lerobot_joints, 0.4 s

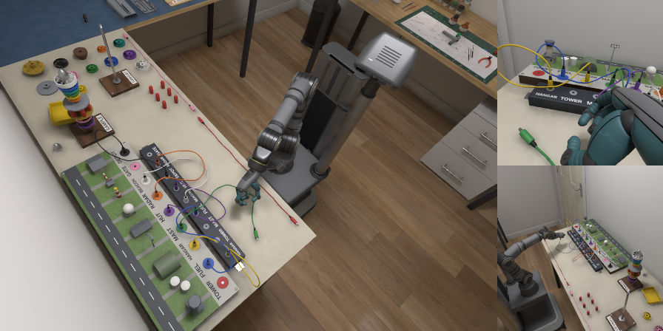R joints -33 -23 -12 116 -4 36 49, 429 163 76, 16 57 -81, 97 -26 1, 9, tips 14 24 90, 15 54 91, 6 36 62. Torso joints 231. Base. Camera 805 411 987, -43 -33 -84, -75 65 13
{"j1.pos": -32.8, "j2.pos": -22.7, "j3.pos": -11.6, "j4.pos": 116.2, "j5.pos": -3.6, "j6.pos": 35.8, "j7.pos": 49.0, "grip.pos": 11, "thumb_x.pos": 14.2, "thumb_y.pos": 24.1, "thumb_z.pos": 90.3, "index_x.pos": 14.6, "index_y.pos": 54.2, "index_z.pos": 91.2, "middle_x.pos": 5.5, "middle_y.pos": 36.4, "middle_z.pos": 61.8, "t1.pos": 231.4, "forward.pos": 0.0, "left.pos": 0.0, "turn_left.pos": 0.0}

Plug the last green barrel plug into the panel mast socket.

{"j1.pos": -17.1, "j2.pos": -16.8, "j3.pos": 13.1, "j4.pos": 119.1, "j5.pos": -22.1, "j6.pos": 28.7, "j7.pos": 87.2, "grip.pos": 9, "thumb_x.pos": 14.1, "thumb_y.pos": 25.2, "thumb_z.pos": 90.3, "index_x.pos": 14.6, "index_y.pos": 52.8, "index_z.pos": 91.4, "middle_x.pos": 5.5, "middle_y.pos": 36.4, "middle_z.pos": 62.8, "t1.pos": 231.4, "forward.pos": 0.0, "left.pos": 0.0, "turn_left.pos": 0.0}
